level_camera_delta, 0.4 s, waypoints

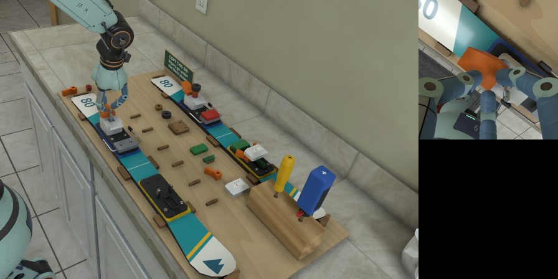R -212 640 924, -14 98 17, 65 22 -72, 18, tips 0 -16 147, 16 9 147, -15 8 147. Base. Camera 750, 8 62 78, 99 -13 0

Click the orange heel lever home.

R501500499502513503485t500508497i490495496m509495497 B500500500
